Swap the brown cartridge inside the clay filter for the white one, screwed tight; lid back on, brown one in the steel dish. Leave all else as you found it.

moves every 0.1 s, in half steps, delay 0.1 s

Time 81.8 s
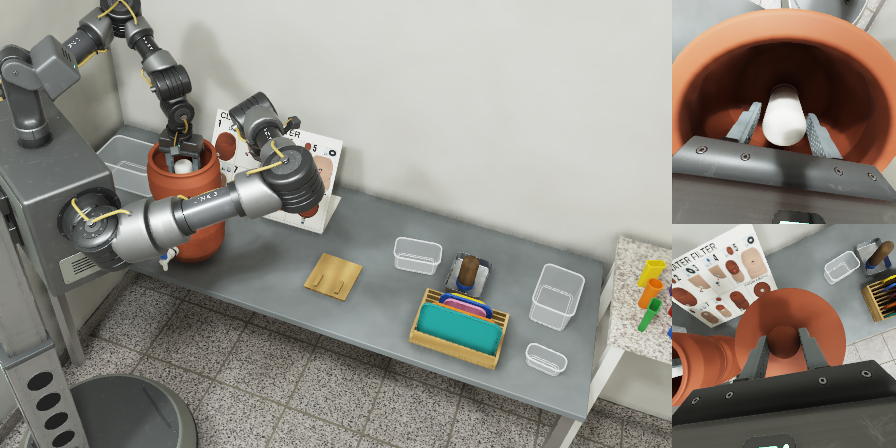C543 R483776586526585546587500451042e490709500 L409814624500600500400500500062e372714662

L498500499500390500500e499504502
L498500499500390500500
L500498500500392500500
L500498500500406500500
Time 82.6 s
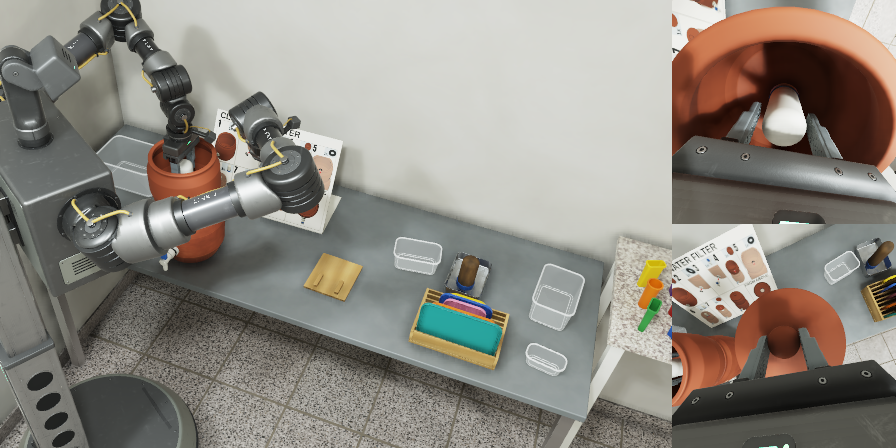C543 R483776586526585546587500451042e490709500 L409814624500600500467500406062e371717663

hold
L498500499500500500460
L500502500500502500460
L500502500500506500460
L498500499500510500460
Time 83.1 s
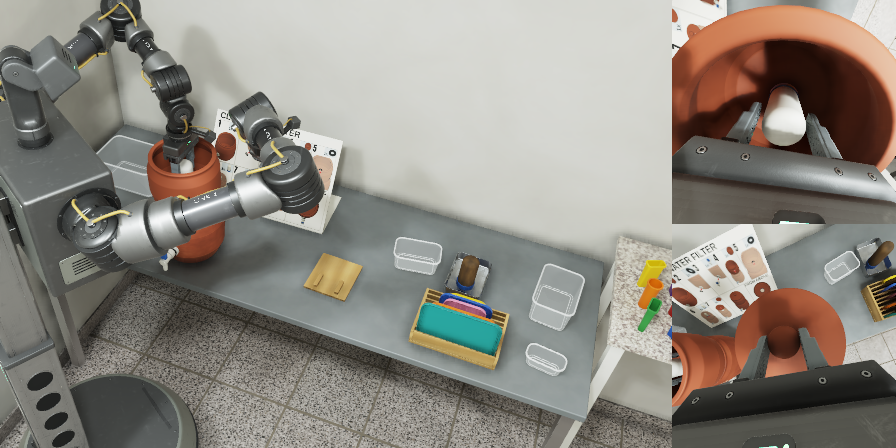C543 R483776586526585546587500451042e490709500 L409814624500600500466500406056e371717663

L498500499500522500490
L498500499500540500490e503492497
L498500499500564500490
L498500499500586500500
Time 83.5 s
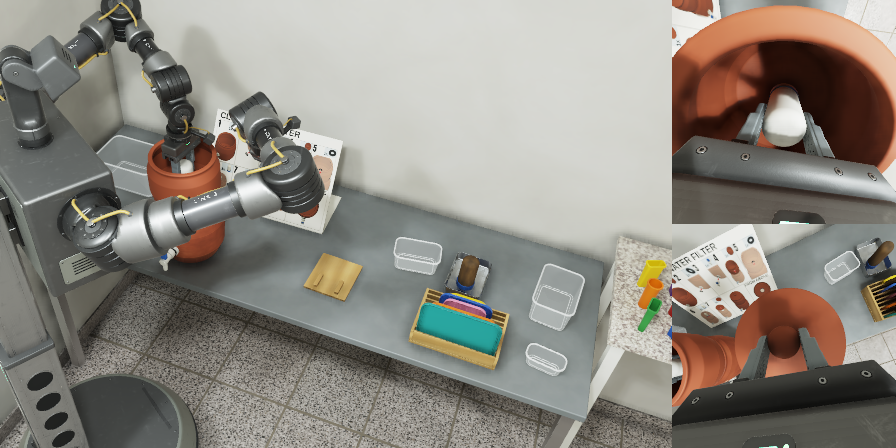C543 R483776586526585546587500451042e490709500 L409814624500600500447500415048e371716663

L498500499500600500500e502490494
L498500499500606500500
L498500499500610500500
L498500499500610500500e502490494
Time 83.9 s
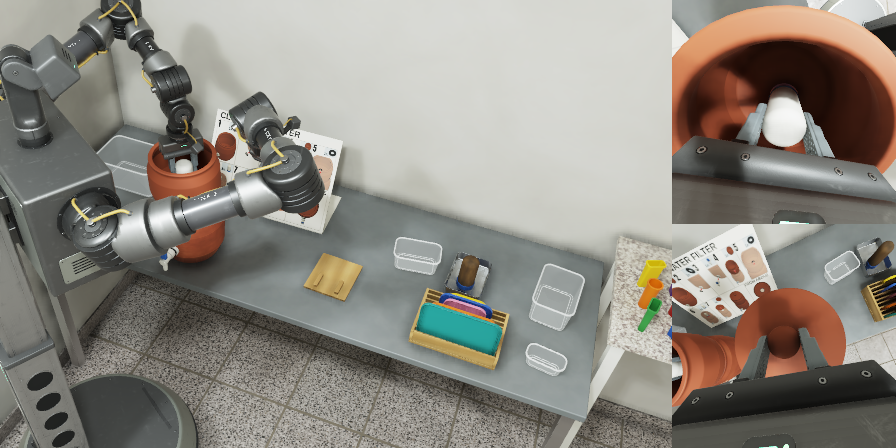C543 R483776586526585546587500451042e490709500 L409814624500600500407500462048e372715662

L498500499500610500500
L498500499500610500500
L498500499500610500500e502490494
L498500499500610500500
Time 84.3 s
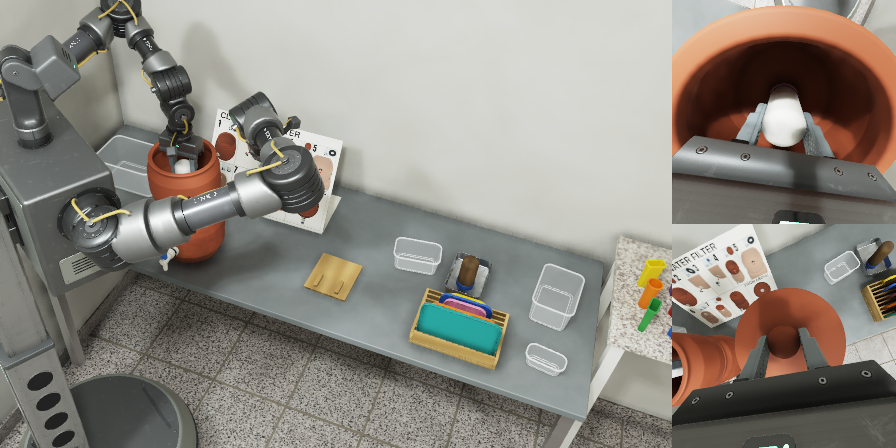C543 R483776586526585546587500451042e490709500 L409814624500600500412500548048e372712661

L498500499500610500500
L498500499500608500500e502490494
L498500499500610500500
L498500499500610500500
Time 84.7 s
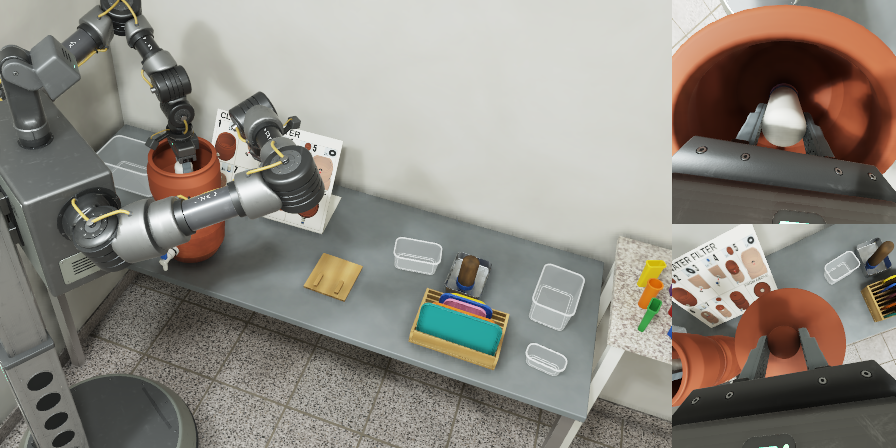C543 R483776586526585546587500451042e490709500 L409814624500600500463500593048e372711660

L498500499500610500500e502490494
L498500499500610500500
L498500499500610500500
L498500499500610500500e502490494
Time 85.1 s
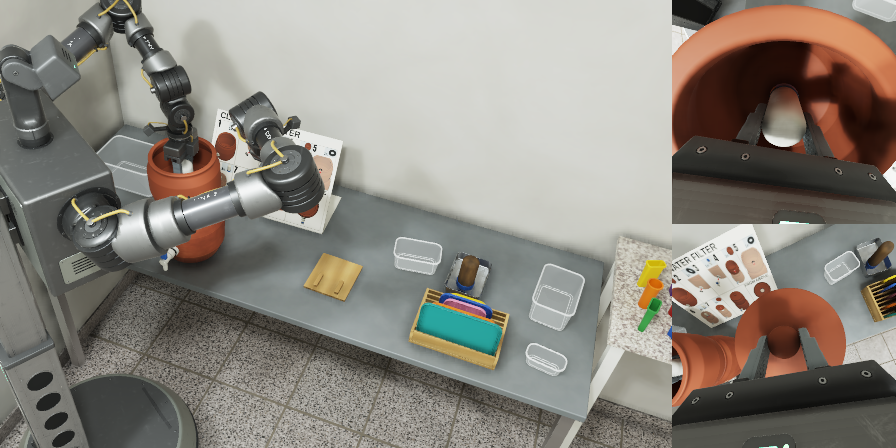C543 R483776586526585546587500451042e490709500 L409814624500600500540500592048e373709659

L498500499500610500500
L498500499500610500500
L498500499500610500500e501488493
L498500499500608500500
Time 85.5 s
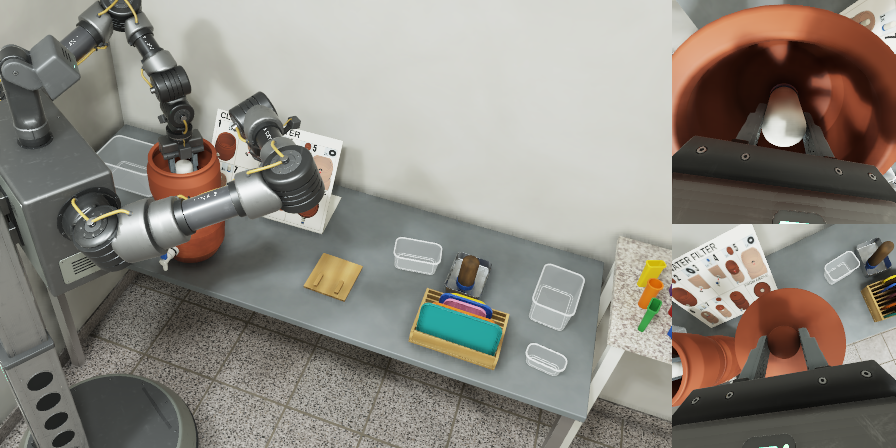C543 R483776586526585546587500451042e490709500 L409814624500600500596500527048e373706657

L498500499500596500500
L498500499500576500500
L498500499500546500500
hold
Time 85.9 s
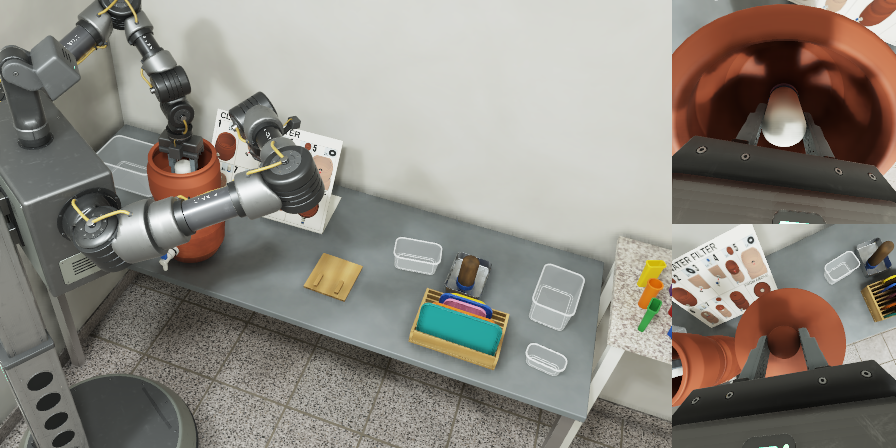C543 R483776586526585546587500451042e490709500 L409814624500600500594500466048e374705656

hold
hold
L498498499500498500514
hold
